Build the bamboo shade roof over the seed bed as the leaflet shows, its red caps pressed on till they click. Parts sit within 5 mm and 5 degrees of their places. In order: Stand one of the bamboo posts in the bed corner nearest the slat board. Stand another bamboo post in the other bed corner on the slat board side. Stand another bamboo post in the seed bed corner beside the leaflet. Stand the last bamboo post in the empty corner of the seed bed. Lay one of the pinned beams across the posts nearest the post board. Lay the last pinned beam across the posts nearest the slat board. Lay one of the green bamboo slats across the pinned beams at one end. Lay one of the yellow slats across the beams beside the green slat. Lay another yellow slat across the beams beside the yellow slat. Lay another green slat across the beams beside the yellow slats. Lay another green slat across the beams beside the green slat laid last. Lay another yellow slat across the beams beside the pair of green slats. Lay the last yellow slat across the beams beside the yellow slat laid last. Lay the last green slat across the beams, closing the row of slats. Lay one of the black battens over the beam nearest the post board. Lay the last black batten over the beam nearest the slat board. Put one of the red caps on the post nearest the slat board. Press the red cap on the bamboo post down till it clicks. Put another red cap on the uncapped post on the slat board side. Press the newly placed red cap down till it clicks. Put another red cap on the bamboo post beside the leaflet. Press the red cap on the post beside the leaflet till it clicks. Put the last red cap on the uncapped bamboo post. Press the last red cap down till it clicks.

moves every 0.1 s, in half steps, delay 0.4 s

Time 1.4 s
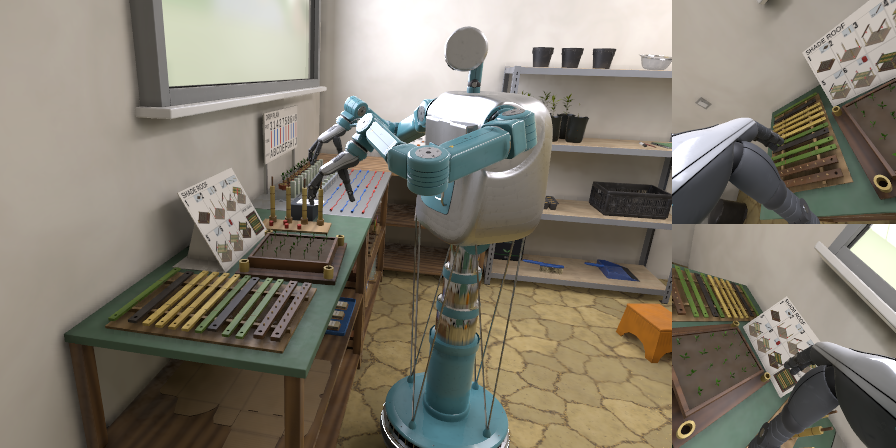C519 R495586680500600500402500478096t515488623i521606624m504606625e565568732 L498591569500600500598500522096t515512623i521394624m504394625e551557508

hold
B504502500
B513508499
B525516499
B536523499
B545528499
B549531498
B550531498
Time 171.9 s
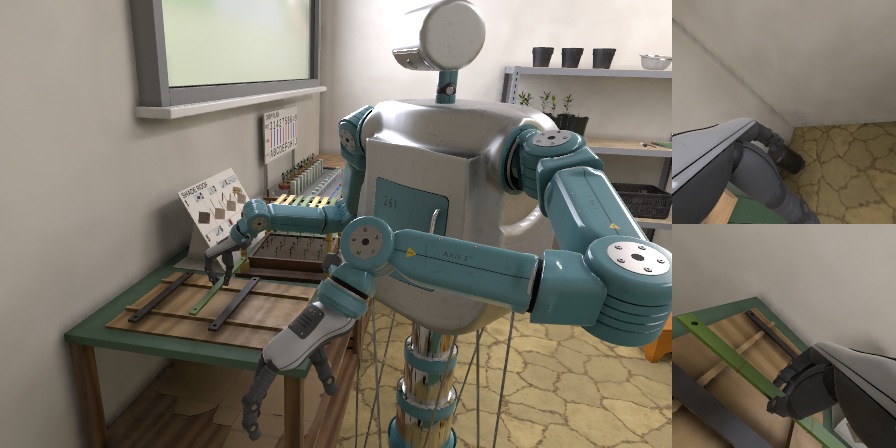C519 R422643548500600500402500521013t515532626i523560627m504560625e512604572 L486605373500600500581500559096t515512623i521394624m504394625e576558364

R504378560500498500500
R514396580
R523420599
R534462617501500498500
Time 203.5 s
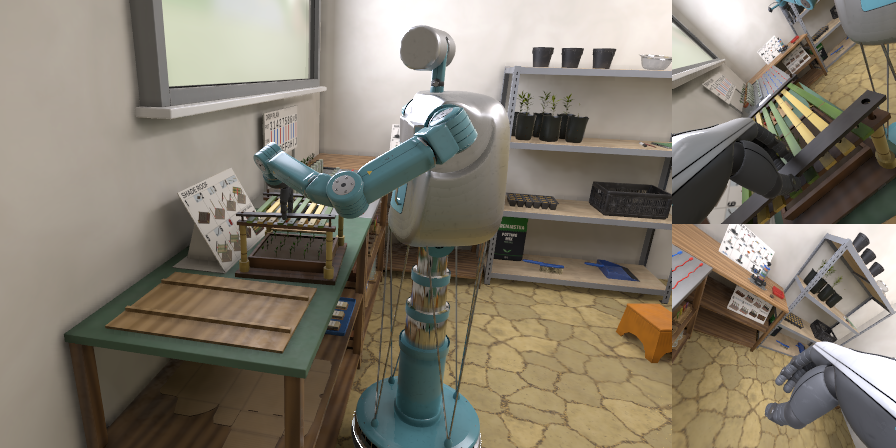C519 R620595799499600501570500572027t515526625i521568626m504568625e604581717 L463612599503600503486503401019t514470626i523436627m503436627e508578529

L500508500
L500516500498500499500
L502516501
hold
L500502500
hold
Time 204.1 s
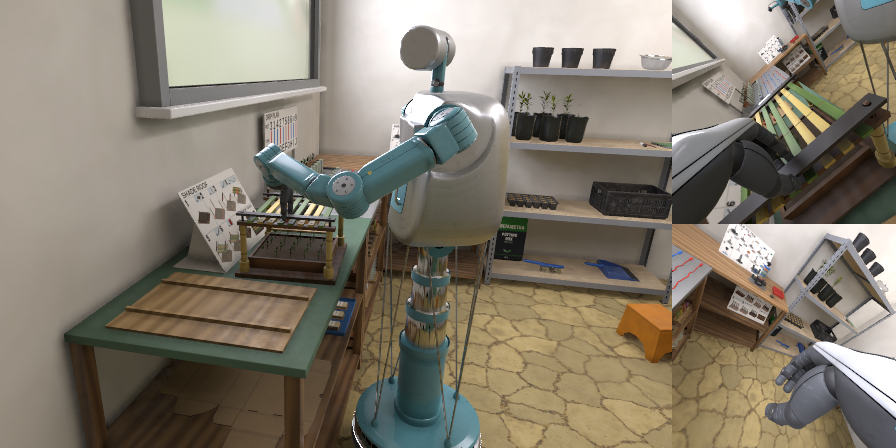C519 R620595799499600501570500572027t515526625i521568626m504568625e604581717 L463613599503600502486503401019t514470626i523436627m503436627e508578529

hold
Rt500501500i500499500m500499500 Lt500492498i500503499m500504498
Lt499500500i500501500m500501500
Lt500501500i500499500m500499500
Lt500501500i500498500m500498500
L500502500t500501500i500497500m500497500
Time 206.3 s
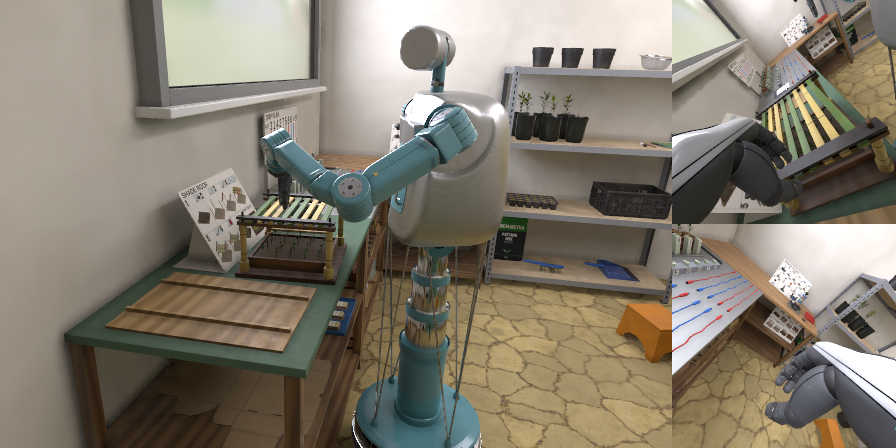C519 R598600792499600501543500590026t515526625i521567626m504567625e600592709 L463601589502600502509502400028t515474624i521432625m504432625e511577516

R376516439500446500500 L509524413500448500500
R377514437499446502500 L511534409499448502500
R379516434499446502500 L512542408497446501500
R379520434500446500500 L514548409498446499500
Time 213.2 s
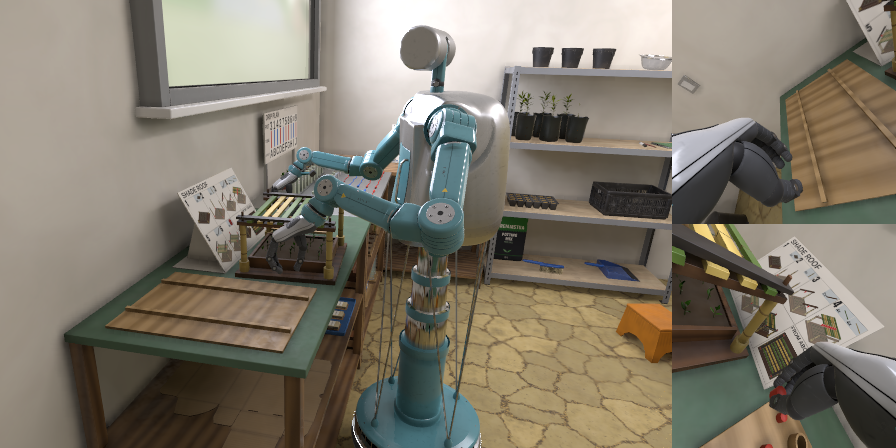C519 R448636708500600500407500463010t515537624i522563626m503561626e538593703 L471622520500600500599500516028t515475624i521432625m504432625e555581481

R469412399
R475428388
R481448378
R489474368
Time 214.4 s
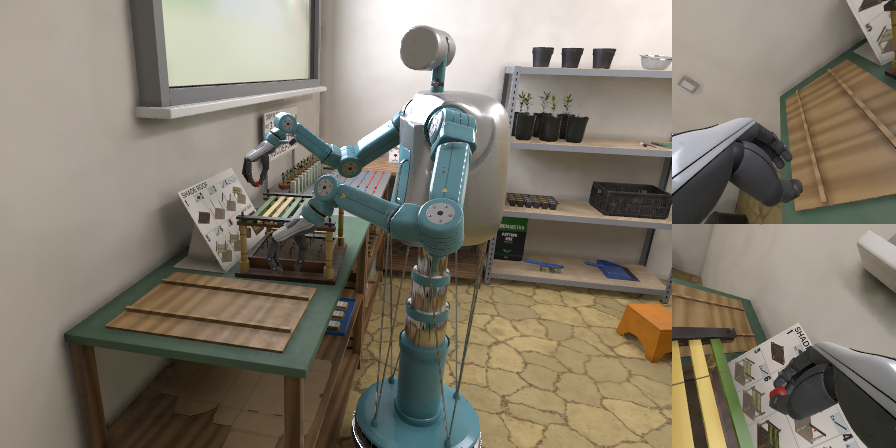C519 R435598644500600500407500463010t515537624i522563626m503561626e513585676 L471622520500600500599500516028t515475624i521432625m504432625e555581482

R484520435
R491520472
R498514492
R501510498
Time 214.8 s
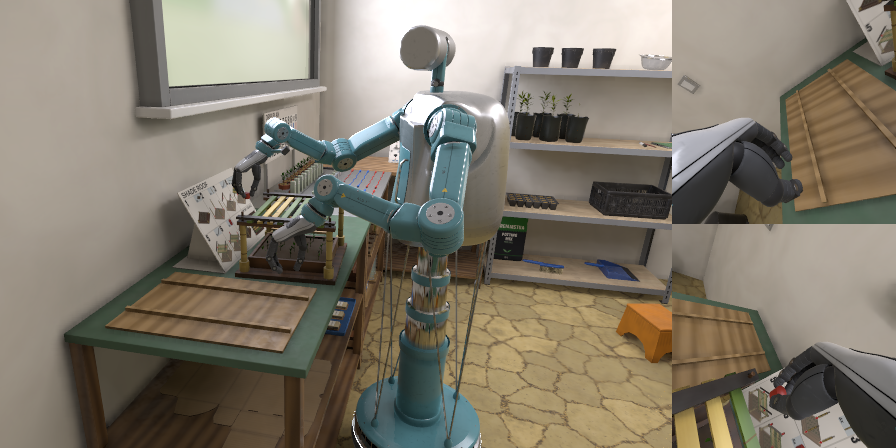C519 R431601616500600500407500463010t515537624i522563626m503561626e506577665 L471622520500600500599500516028t515475624i521432625m504432625e555581482

hold
R499502502
hold
hold
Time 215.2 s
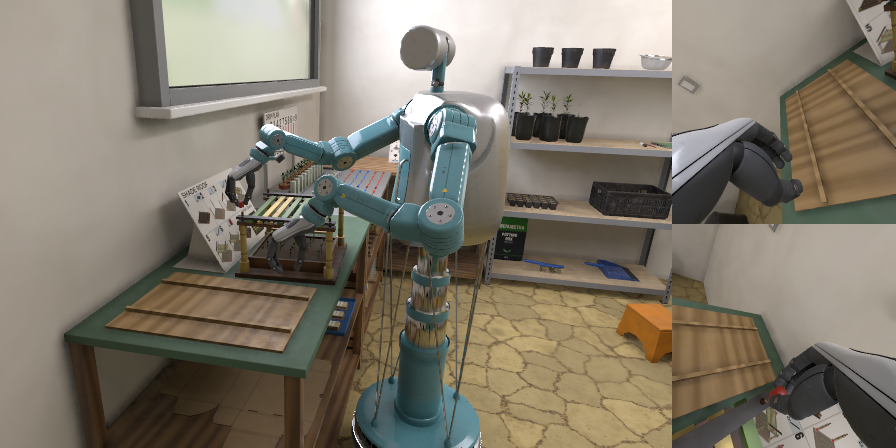C519 R429605604500600500407500463010t515537624i522563626m503561626e506575657 L471622520500600500599500516028t515475624i521432625m504432625e555581482

hold
hold
hold
R500502500499500502500
R503506499498500503500
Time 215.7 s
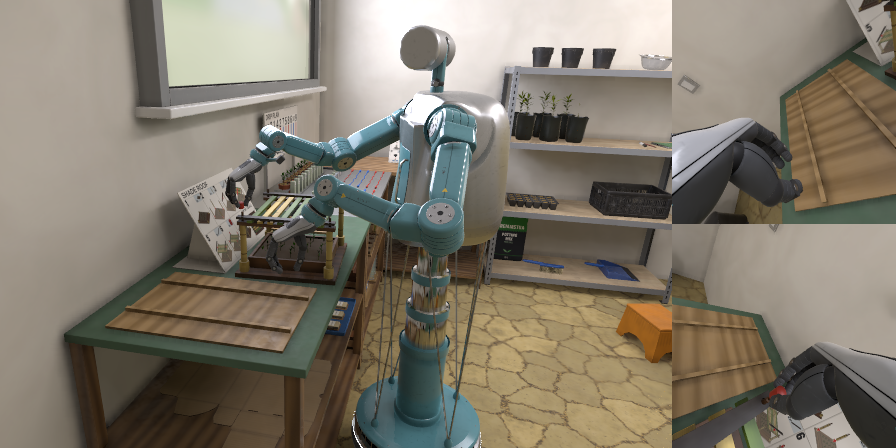C519 R429606604500600500407500463010t515537624i522563626m503561626e506575657 L471622520500600500599500516028t515475624i521432625m504432625e555581481

R504508500497500505500
R504510500495500504500
R502510501
R502512501
R500512500
R500512500
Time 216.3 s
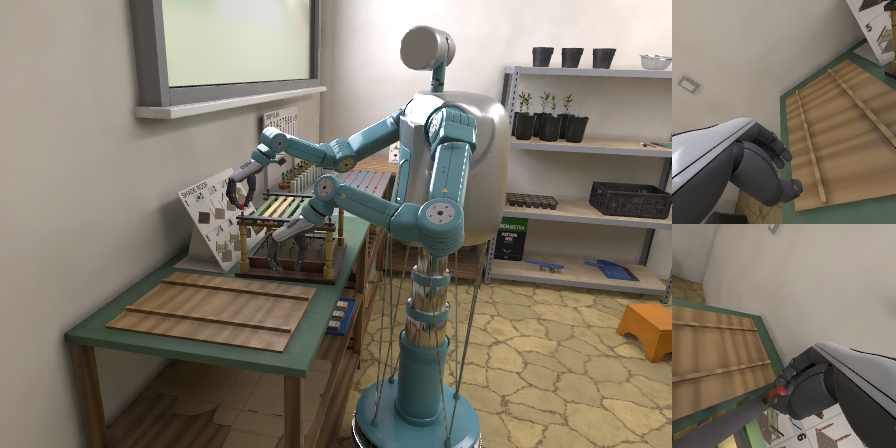C519 R429607604498600498407498463010t515537624i522563626m503561626e507577658 L471622520500600500599500516028t515475624i521432625m504432625e555581481

R500512500
R500510500
R500508500
hold
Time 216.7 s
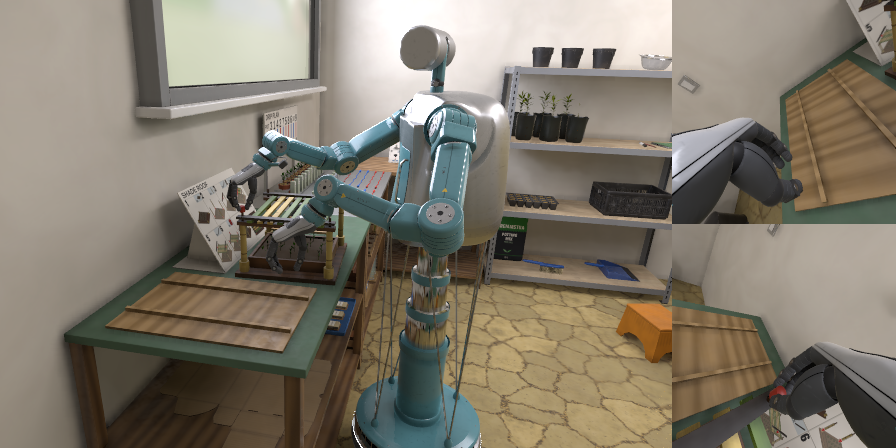C519 R429609604497600497407496463010t515537624i522563626m503561626e508579659 L471622520500600500599500516028t515475624i521432625m504432625e555581481

hold
hold
Rt500503499i500498499m500498499
Rt500501500i500499500m500499500
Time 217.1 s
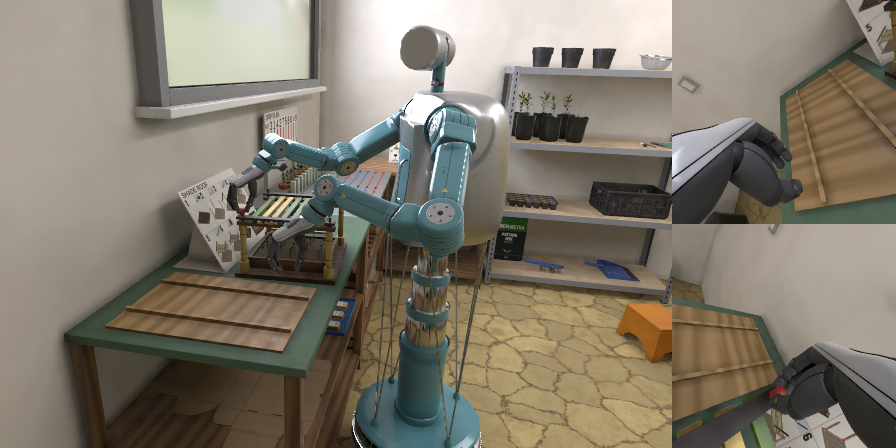C519 R429611604497600497407496463010t515537624i522563626m503561626e508580659 L471622520500600500599500516028t515475624i521432625m504432625e555581481

Rt500499500i500501500m500501500
Rt500499500i500502500m500502500
Rt500498500i500503500m500503500
Rt500497500i500503500m500503500
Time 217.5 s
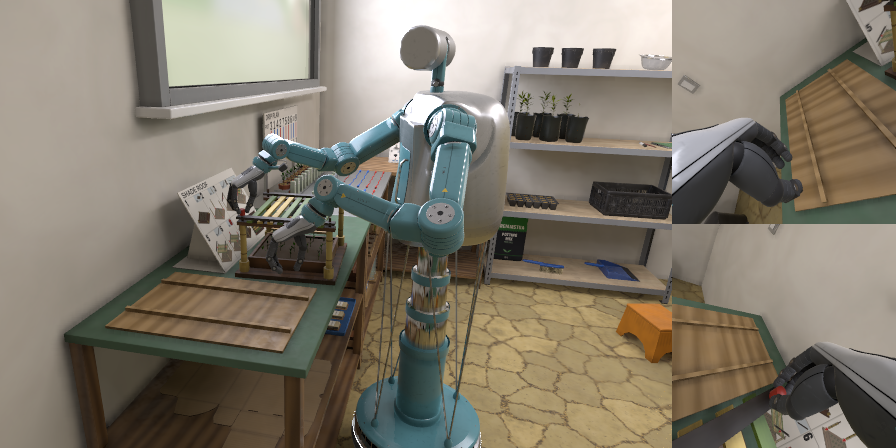C519 R429611604497600497407496463010t515537624i522563626m503561626e508580659 L471622520500600500599500516028t515475624i521432625m504432625e555581481

Rt500492500i499505500m500506500
Ri499503499m501503499
Ri499501499
Rt500497500
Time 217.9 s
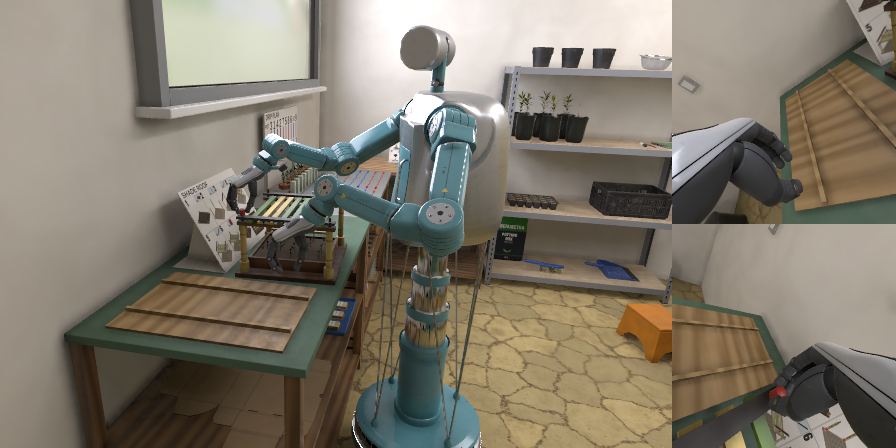C519 R429611604497600497407496463014t515535625i522565626m503564626e508580659 L471622520500600500599500516028t515475624i521432625m504432625e555581481

Ri500499500
hold
R497488498503500499500
R490468497505500496500
R479464492506500494500
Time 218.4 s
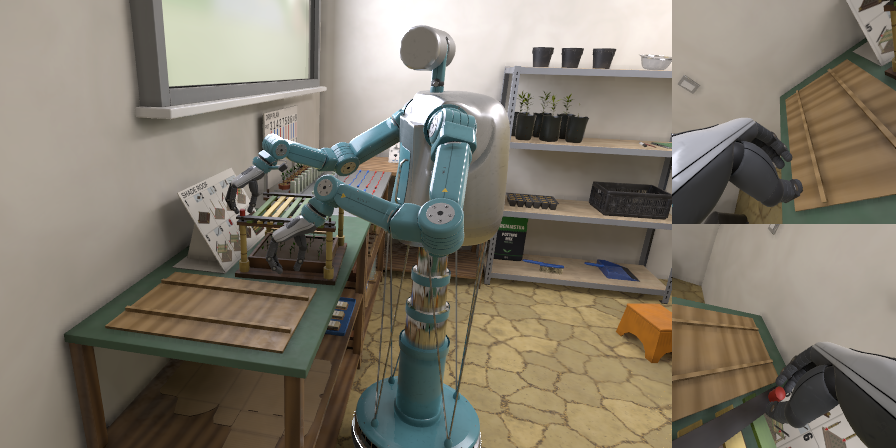C519 R429611604497600497407496463026t515527625i521568625m504567625e508580659 L471622520500600500599500516028t515475624i521432625m504432625e555581481

R465484489e475446476
R464504491e480454483
R479516497e490478494
R493522500e499498502
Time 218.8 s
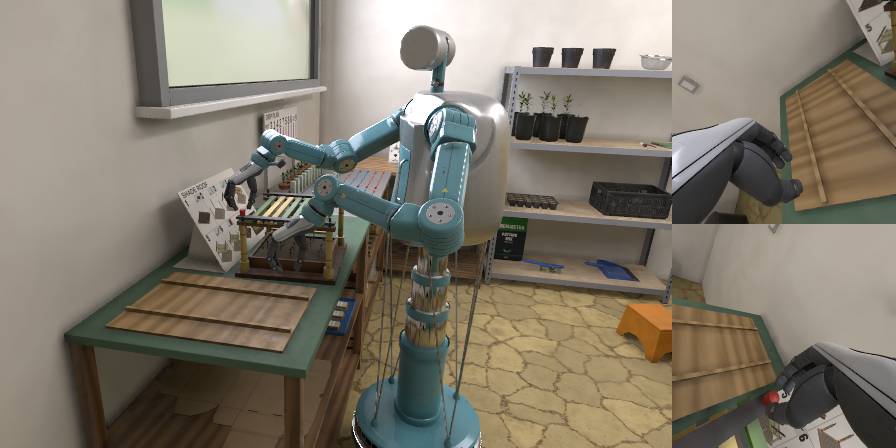C519 R428607604499600499407499463026t515527625i521568626m504567625e507577658 L471622520500600500599500516028t515475624i521432625m504432625e555581482

R498526503e501504505
R498534503e503504506
R499538506e503508506
R500540507t500496501e503510506
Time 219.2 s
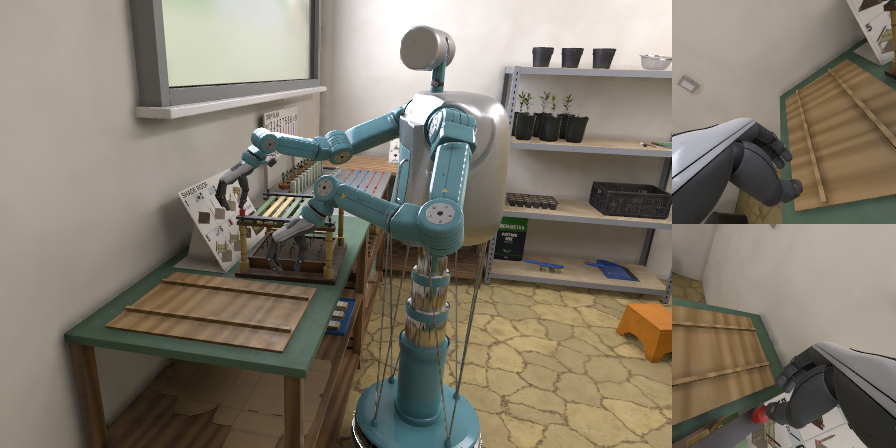C519 R422607602500600500407500463026t515527624i521568626m504567625e503569654 L471622520500600500599500516028t515475624i521432625m504432625e555581481

R500540507t499494501e504512509
R500540507503500499500t499493502e505512507
Rt499492502
R500540507t499491503
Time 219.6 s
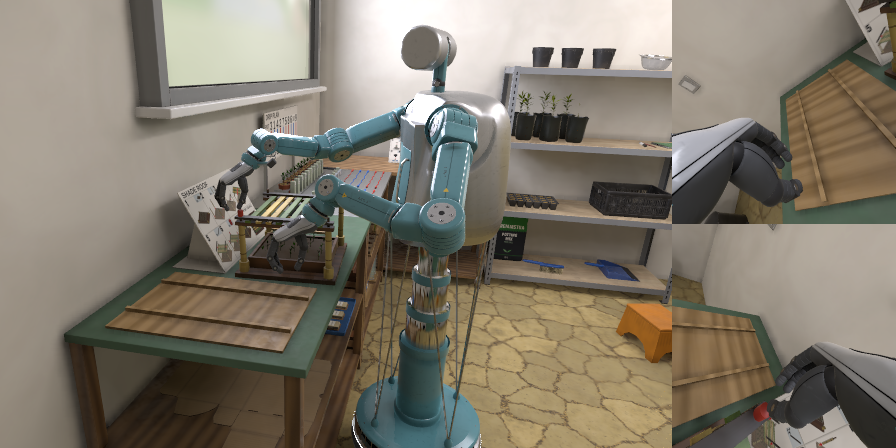C519 R422608602499600499407499463022t516531623i521568626m504567625e502567654 L472622520500600500599500516028t515475624i521432625m504432625e555581482

hold
Rt499490503
hold
Rt499490502
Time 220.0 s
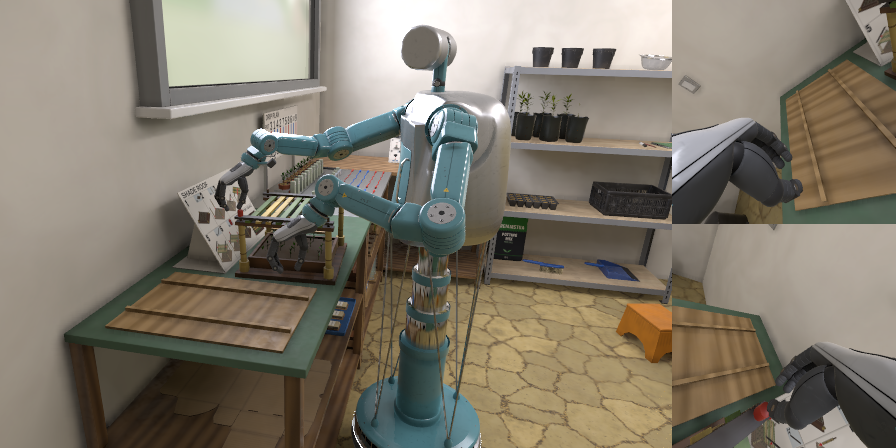C519 R422608602499600500407499462023t516530623i521568626m504567625e502566655 L472622520500600500599500516028t515475624i521432625m504432625e555581482

Rt499490502
Rt499490502
R500542507
hold
hold
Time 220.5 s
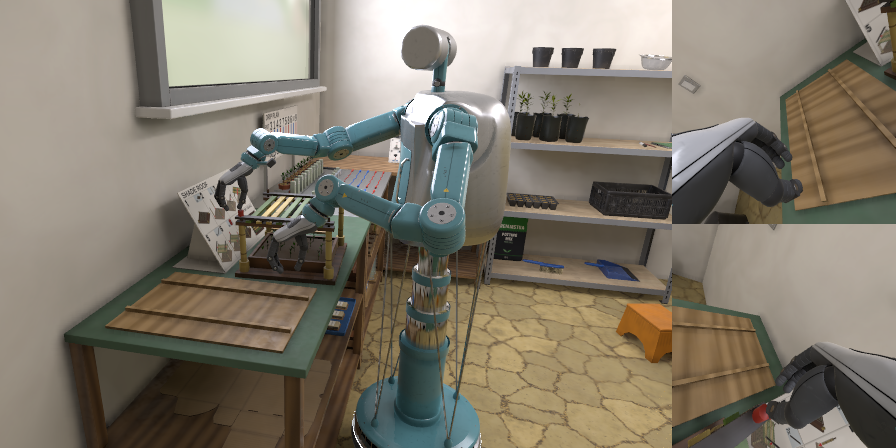C519 R422608602500600500407499462024t515528624i521568626m504567625e502566655 L472622520500600500599500516028t515475624i521432625m504432625e555581482

R503516506t500499501i500499500
R510490511t500504499i500497499m500499500
R532464533t501510498i500494499m500498500
R558444559t500503499i500501500m500499500
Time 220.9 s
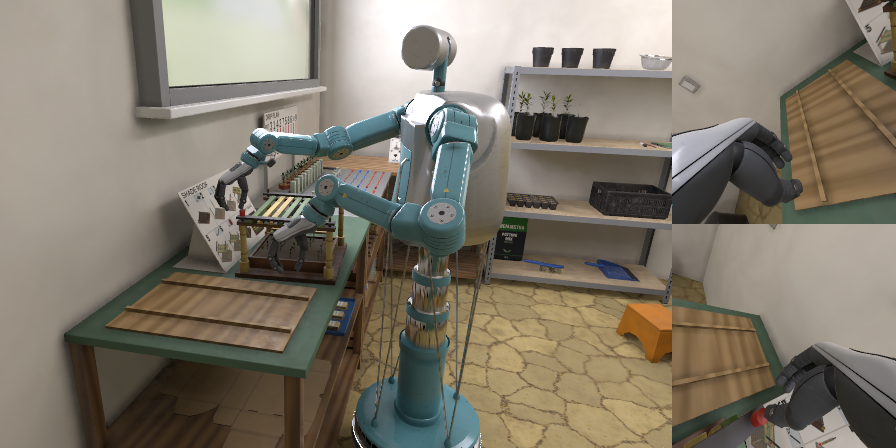C519 R422608602500600500407500462029t515524625i521568626m504567625e501565654 L472622520500600500599500516028t515475624i521432625m504432625e555581482

R580450586i500502500
R588462600
R588472607i500501500m500501500e544524623
R585472608
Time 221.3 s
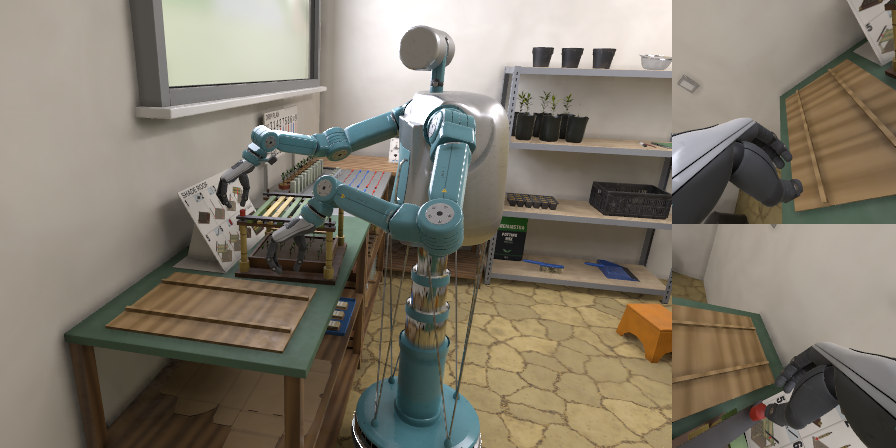C519 R424605604501600501407501463024t515527624i521565625m504567625e502567660 L471622520501600500599499516028t515475624i521432625m504432625e555581481

R580472614
R569476619
R553482628
R532490632
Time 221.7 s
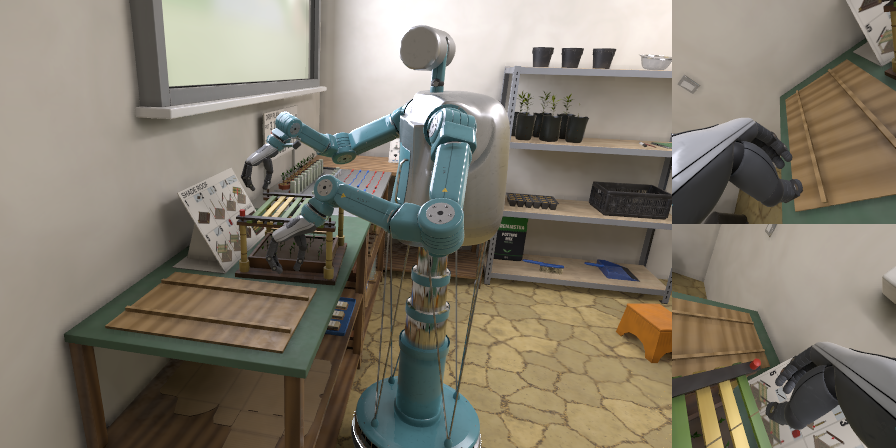C519 R441596624499600500407499463025t515527624i521567625m504566625e509574684 L471622520500600500599500516028t515475624i521432625m504432625e555581481

R496508630
R468530623
R469558614
R489580607
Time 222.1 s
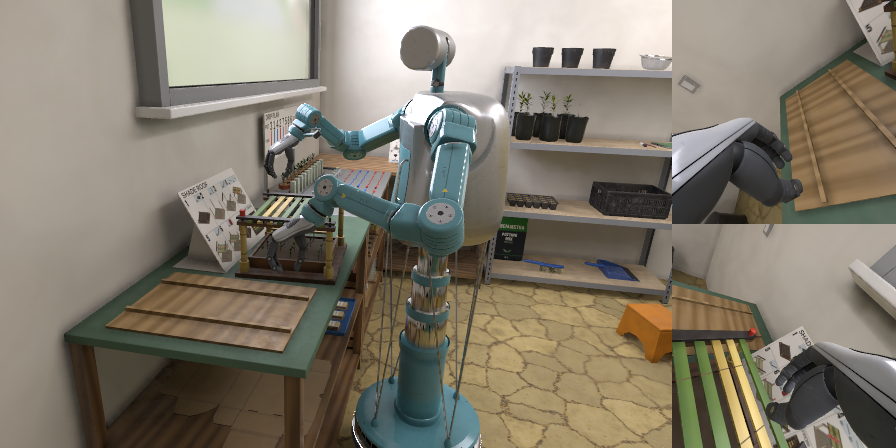C519 R454591645499600500407499463025t515527624i521567625m504567625e521574707 L471622520500600500599500516028t515475624i521432625m504432625e555581481

R510594598
R522600594
R530604587
R535606583
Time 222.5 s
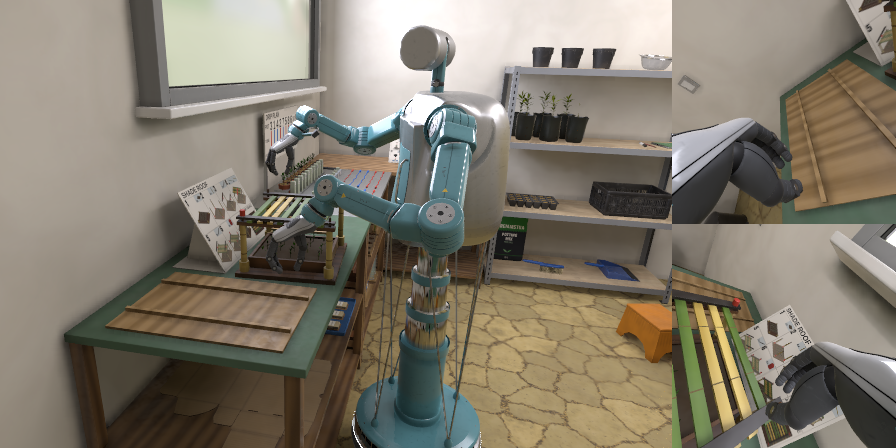C519 R452597674500600500407500463025t515527624i521567625m504567625e533572718 L471622520500600500599500516028t515475624i521432625m504432625e555581481

R540606579
R542606575
R544604572
R542598564
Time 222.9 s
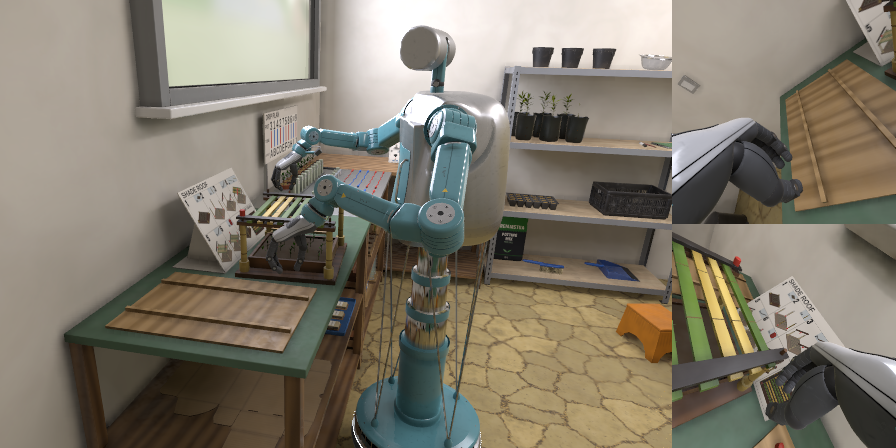C519 R455617694500600500407500463025t515527624i521567625m504567625e546573725 L471622520500600500599500516028t515475624i521432625m504432625e555581481

R529576545
R516550523
R506526510
R501514503
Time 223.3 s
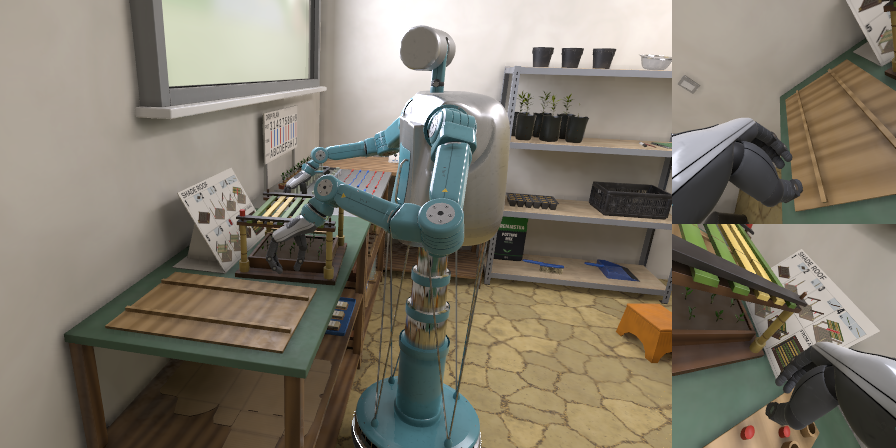C519 R463636708500600500407500463025t515527624i521567625m504567625e555575727 L471622520500600500599500516028t515475624i521432625m504432625e555581481

hold
R500502500
hold
hold
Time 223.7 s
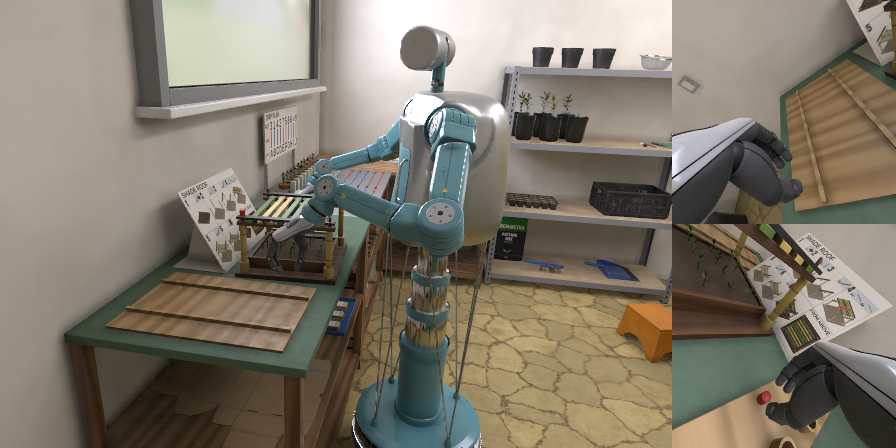C519 R468651716499600500407499463025t515527624i521567625m504567625e557579725 L471622520500600500599500516028t515475624i521432625m504432625e555581481

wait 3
R494522494
R489544491
R492544491
R498530496501500498500
R500516500
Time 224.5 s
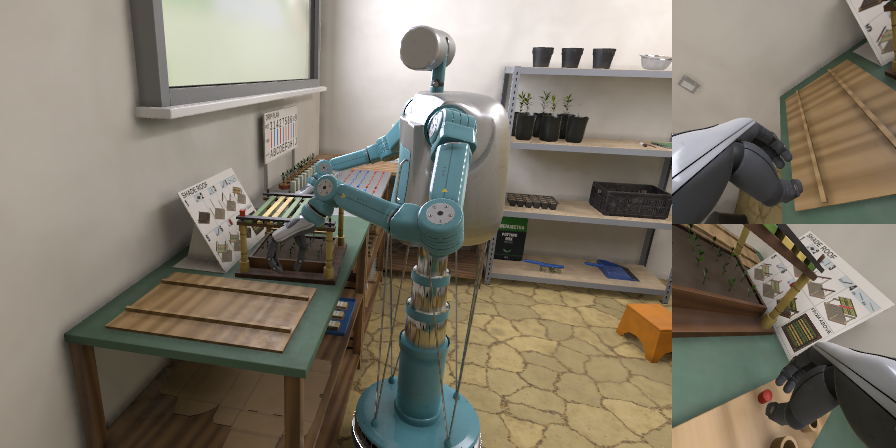C519 R468652716500600500407500463025t515527624i521567625m504567625e557579725 L471622520500600500599500516028t515475624i521432625m504432625e555581481

R500508500
hold
R500502500
hold
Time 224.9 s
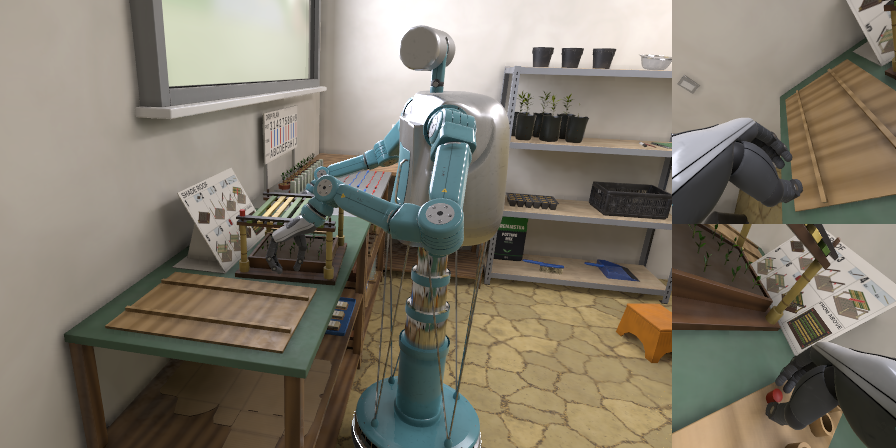C519 R467659715500600500407500463025t515527624i521567625m504567625e554584721 L471622520500600500599500516028t515475624i521432625m504432625e555581481

hold
hold
Rt500503501i501497501m500497501
hold
Rt500504500
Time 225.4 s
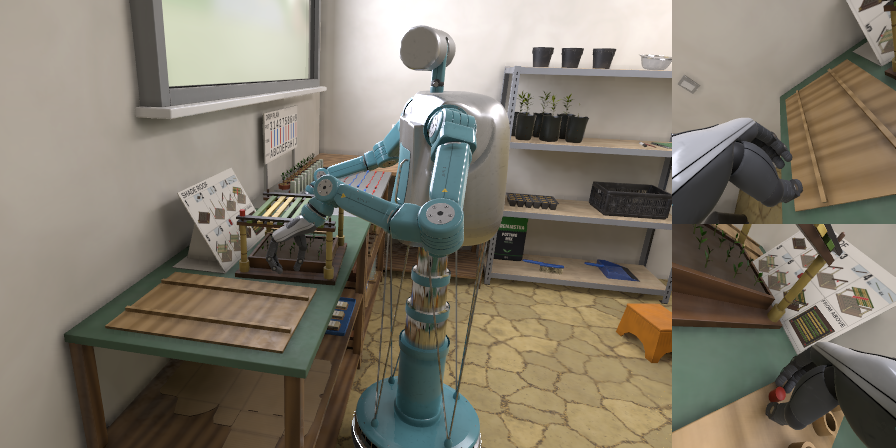C519 R467661715500600500407500463025t515527624i521567625m504567625e553584720 L471622520500600500599500516028t515475624i521432625m504432625e555581481

Rt500506500i500497500m500496499
Rt500506500i500496500m500495499
Rt501506500
Rt501507499i499495499m500496499
Rt501509498i499494498m500495498
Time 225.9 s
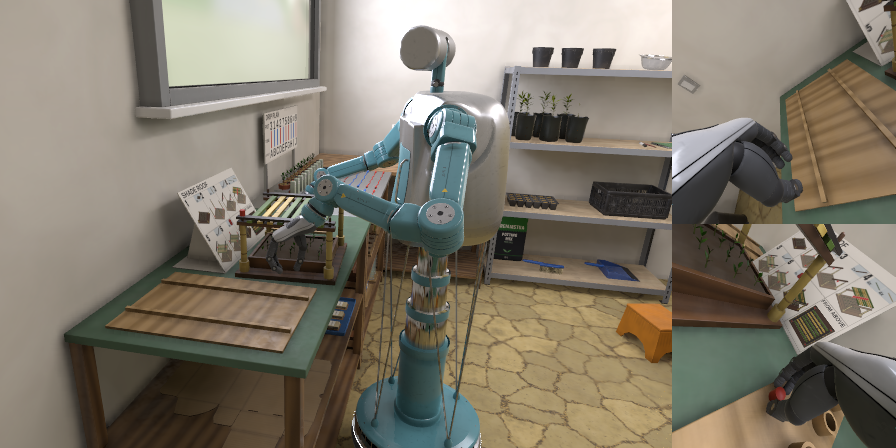C519 R467661715500600500407500463019t515530625i522564626m504564626e553584720 L471622520500600500599500516028t515475624i521432625m504432625e555581481

Rt500509498
Rt499509498
hold
Rt499510498
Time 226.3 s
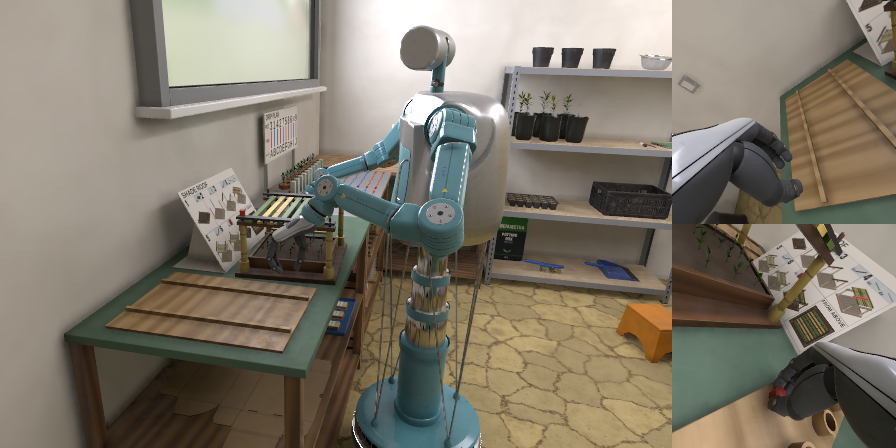C519 R467661715500600500407500463011t516535625i522561626m504560625e553584720 L471622520500600500599500516028t515475624i521432625m504432625e555581481

hold
R500486500
R498462499
R497432489
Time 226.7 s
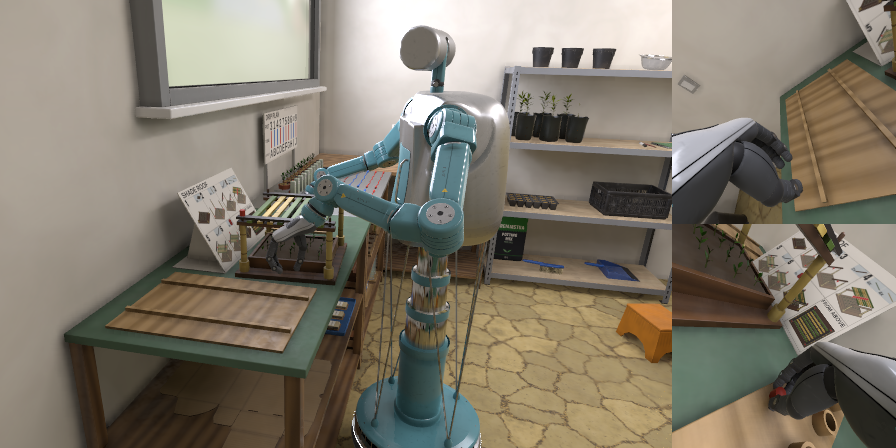C519 R467661715500600500407500463010t515535625i522560626m504559625e553584720 L471622520500600500599500516028t515475624i521432625m504432625e555581481

R497406470
R499390451
R497384433e505446531
R498386425e497456521
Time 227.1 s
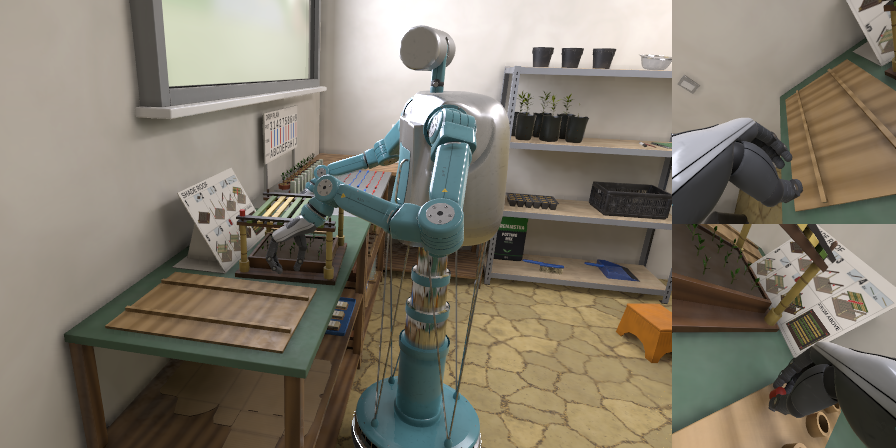C519 R466655715500600501407500463009t514535626i522560626m504559625e554583722 L471622520500600500599500516028t515475624i521432625m504432625e555581481

R499388418
R500392412
R503398407
R506406402
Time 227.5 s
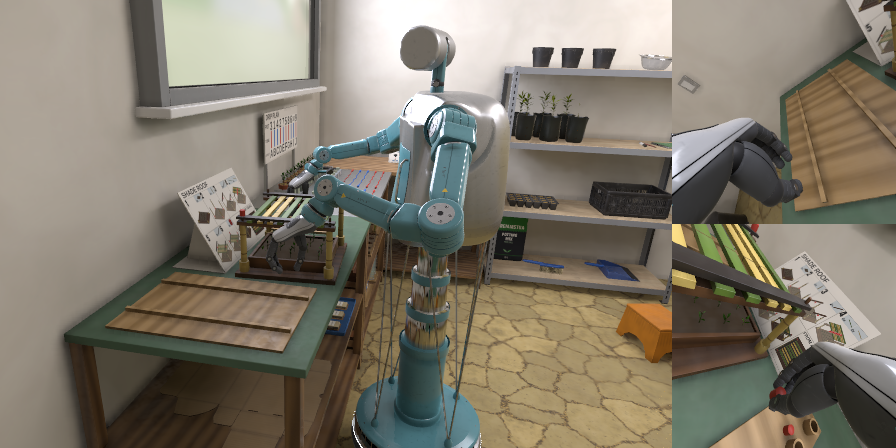C519 R466636706500600501407500463009t514535626i522560626m504559625e557573728 L471622520500600500599500516028t515475624i521432625m504432625e555581481

R510414395
R515426386
R520440378
R526460372
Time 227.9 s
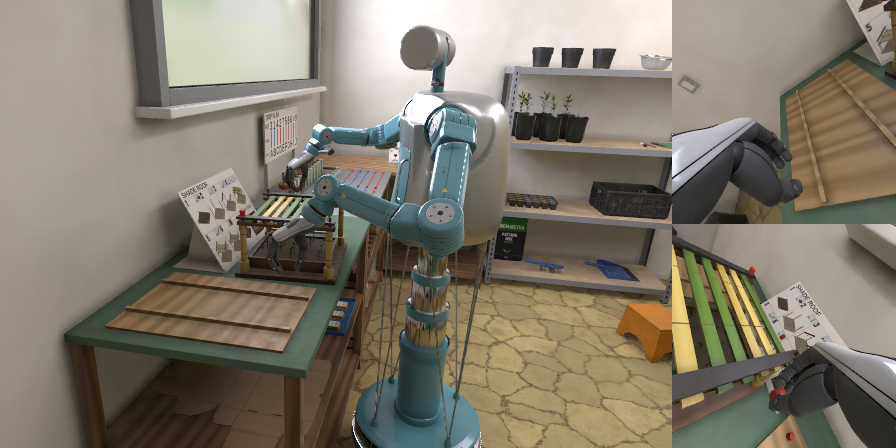C519 R466610685500600501407501463009t514535626i522560626m504559625e553569729 L471622520500600500599500516028t515475624i521432625m504432625e555581482

R533482369
R538500367498498499500
R543508367
R546512369
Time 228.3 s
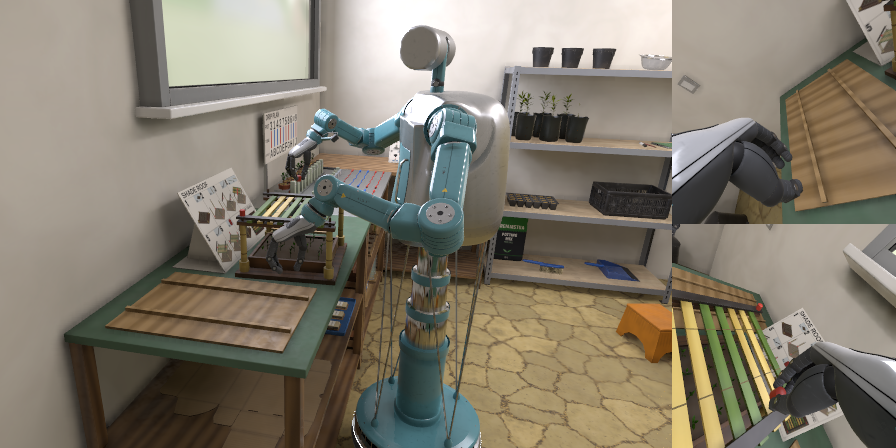C519 R470597664500600501407501463009t514535626i522560626m504559625e540573722 L471622520500600500599500516028t515475624i521432625m504432625e555581482

R549514371
R553516373
R558520376
R560524385
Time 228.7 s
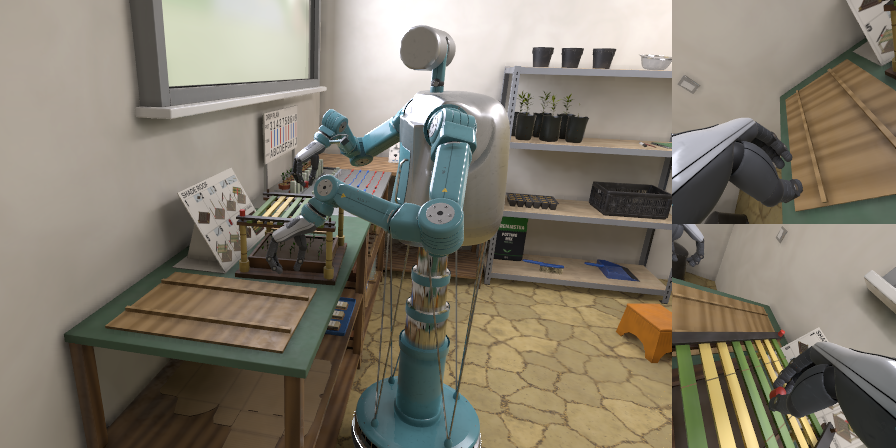C519 R477596637501600501407501462009t514535626i522560626m504559625e526581705 L471622520500600500599500516028t515475624i521432625m504432625e555581482

R558530397e486510413
R544530424e483494446
R526526460e488490481
R510518487497500501500e493492500
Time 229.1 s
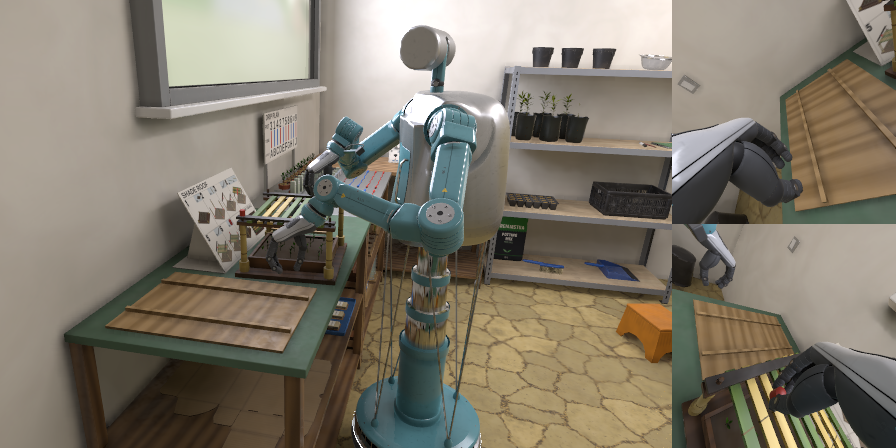C519 R488599610500600501407501462009t514535626i522560626m504559625e517587682 L471622520500600500599500516028t515475624i521432625m504432625e555581482

R501512498e492490509
R500506500e491488508
Re492486507
R500502500
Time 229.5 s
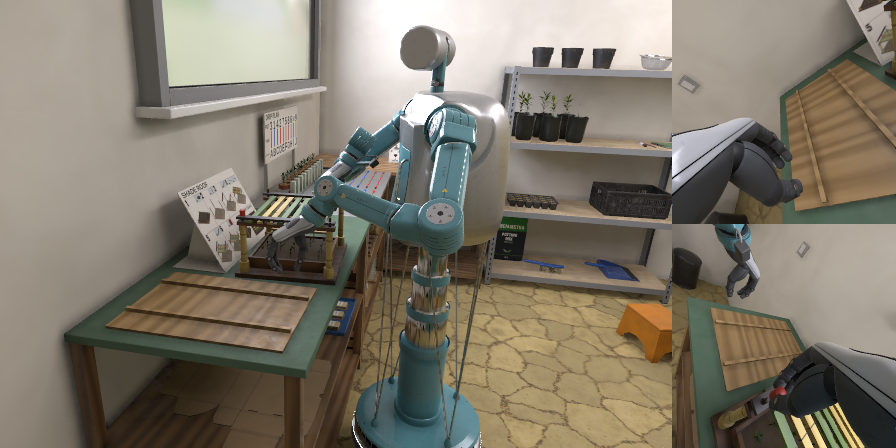C519 R498605594500600501407500462009t514535626i522560626m504559625e515588669 L471622520500600500599500516028t515475624i521432625m504432625e555581482

Re490486506
hold
hold
hold
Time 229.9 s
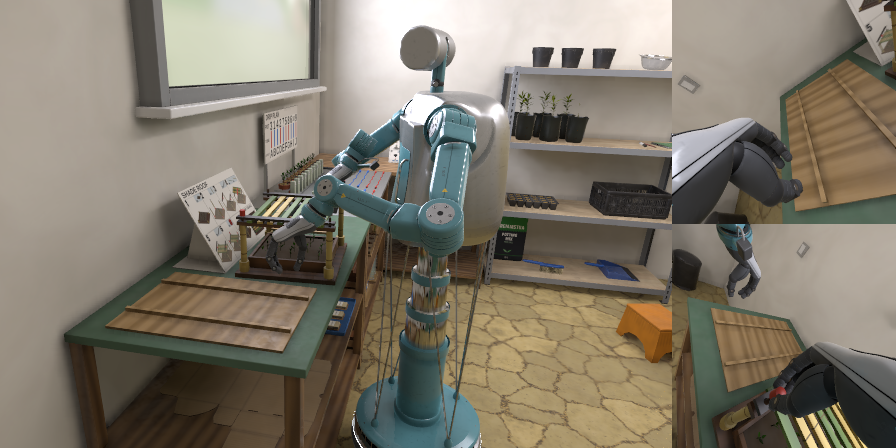C519 R498606594500600500407500462009t514535626i522560626m504559625e513585671 L471622520500600500599500516028t515475624i521432625m504432625e555581481

hold
R499502502499500497500
R498506503500500493500
R498508503499500490500
R499510502
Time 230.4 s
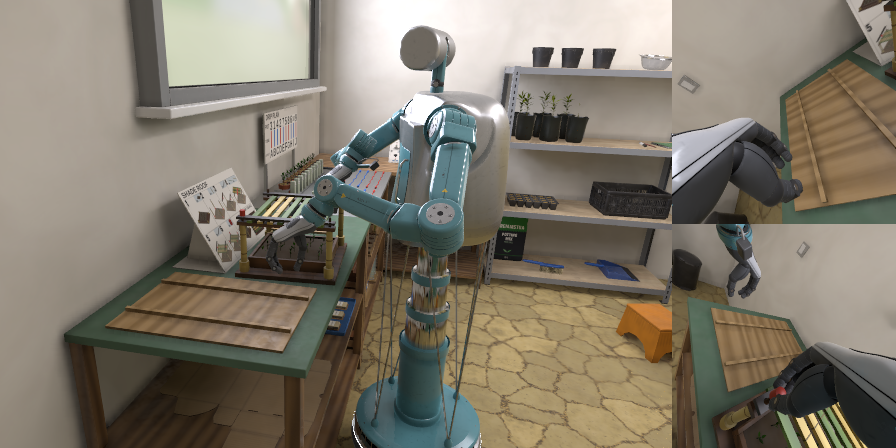C519 R498606594500600500407500462009t514535626i522560626m504559625e511584671 L471622520500600500599500516028t515475624i521432625m504432625e555581481

R500512500
R500512500
R500510500
R500510500
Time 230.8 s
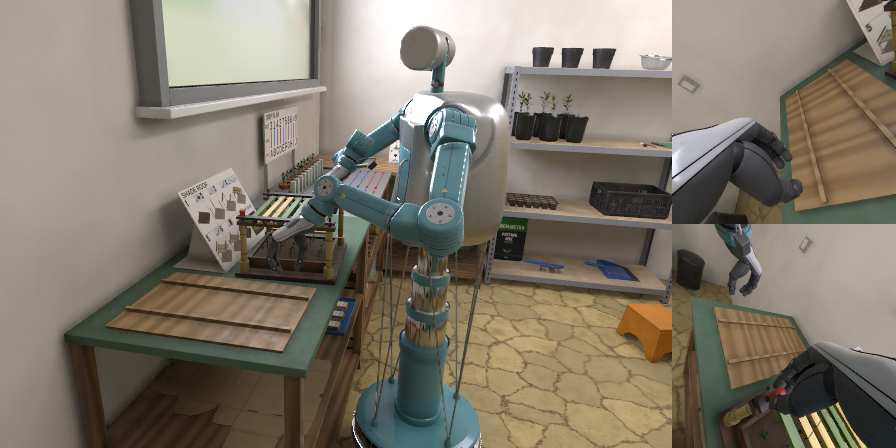C519 R498607594504600499407504462009t514535626i522560626m504559625e512584672 L471622520500600500599500516028t515475624i521432625m504432625e555581481

R500508500
hold
hold
hold
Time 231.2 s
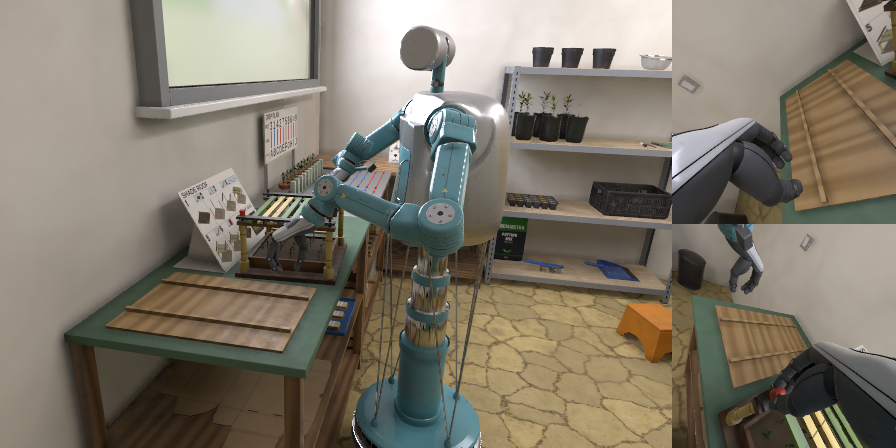C519 R498610594505600499408504462009t514535626i522560626m504559625e513585673 L471622520500600500599500516028t515475624i521432625m504432625e555581481

Rt500503499i500498499m500498499
Rt500501500i500499500m500499500
Rt500499500i500501500m500501500
Rt500499500i500502500m500502500
Rt500498500i500503500m500503500
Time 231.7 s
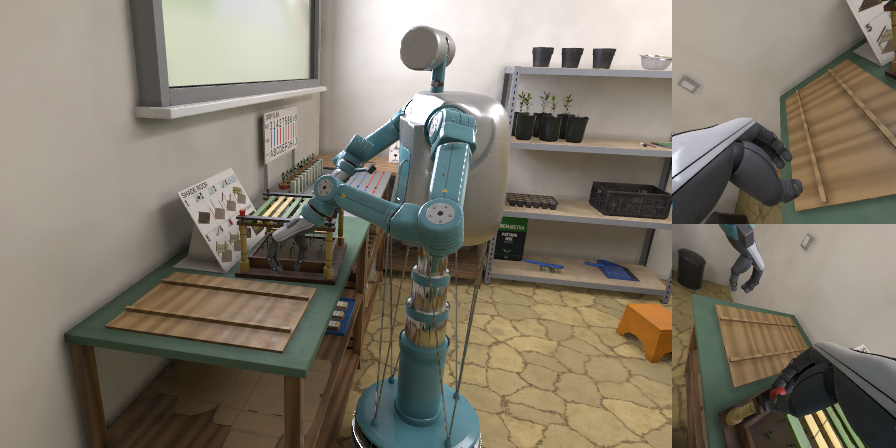C519 R498611594505600499407504462009t514535626i522560626m504559625e513586673 L471622520500600500599500516028t515475624i521432625m504432625e555581481

Rt500497500i500503500m500503500
Rt501491499i500508500m500509500
Ri499506500
Rt501495499i499502500m500504501
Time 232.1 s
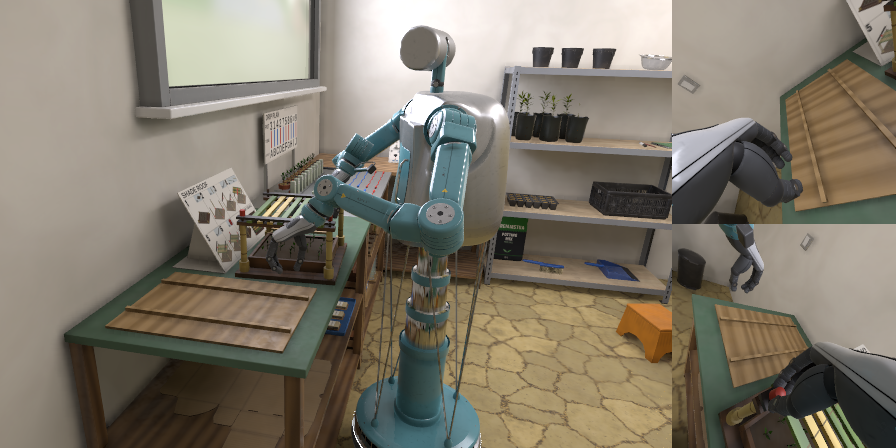C519 R498611594505600499407504462013t514533626i522562626m504561625e513586673 L471622520500600500599500516028t515475624i521432625m504432625e555581481

Rm501499500
Rt500501499
hold
R497490498501500503500
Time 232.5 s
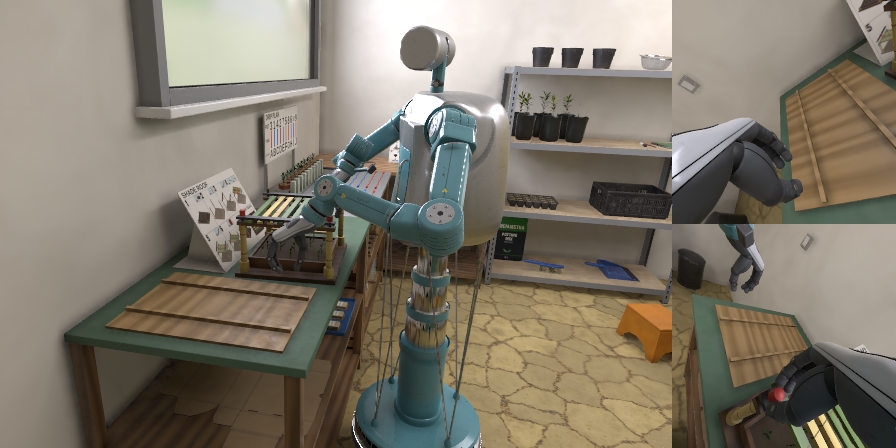C519 R498611594505600499407504462027t514527625i522569626m503568625e513586673 L471622520500600500599500516028t515475624i521432625m504432625e555581481

R492470498502500508500e480474491
R481466493502500508500e469458494
R467486490501500505500e474462497
R468508491
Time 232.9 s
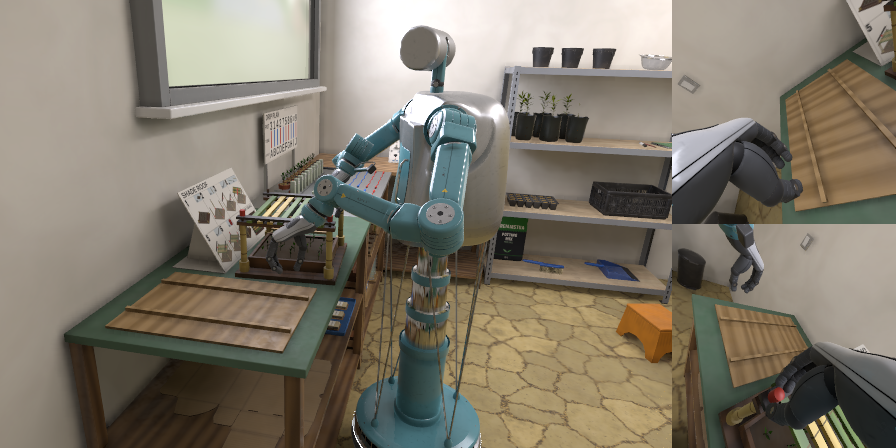C519 R498611594505600499407504462026t515526624i521568626m504567625e513586673 L471622520500600500599500516028t515475624i521432625m504432625e555581481

R481518496
R495522501
R500526504
R501530505t500498501
